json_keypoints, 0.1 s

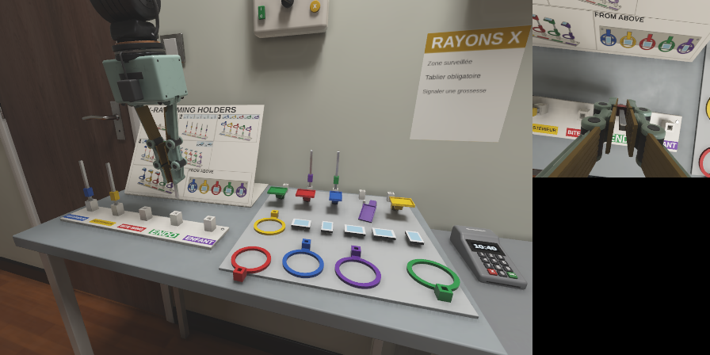R 582 -23 123, 15 -2 -99, 1 -100 2, 12. Camera 135 -400 284, 90 30 -31, 31 -95 -1
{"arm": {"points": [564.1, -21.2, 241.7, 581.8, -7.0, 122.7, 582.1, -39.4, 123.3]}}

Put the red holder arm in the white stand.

{"arm": {"points": [543.9, 16.9, 234.9, 560.5, 27.6, 116.1, 560.6, 7.6, 116.0]}}
